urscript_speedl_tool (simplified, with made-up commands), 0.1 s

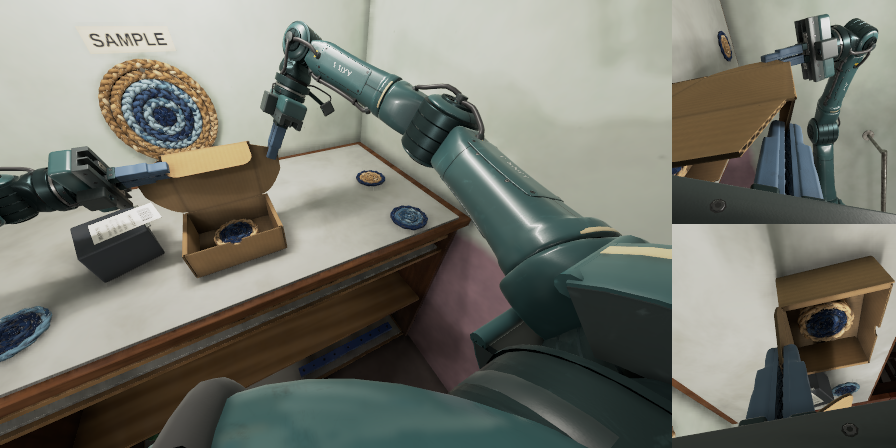R -145 219 494, -41 89 -21, 45 0 -89, 2. L -314 201 373, 90 0 43, 18 -91 -37, 2. Base. Camera 396, 0 66 75, 100 0 0

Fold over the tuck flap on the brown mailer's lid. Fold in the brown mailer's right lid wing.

right: speedl(in_tool([0.000, 0.000, 0.000, 0.00, 0.00, 0.00]), a=5)
right: rq_move(245)
left: speedl(in_tool([0.001, 0.001, 0.009, 0.00, 0.00, 0.00]), a=5)
left: rq_move(244)
set_base([0.000, 0.000, 0.00])
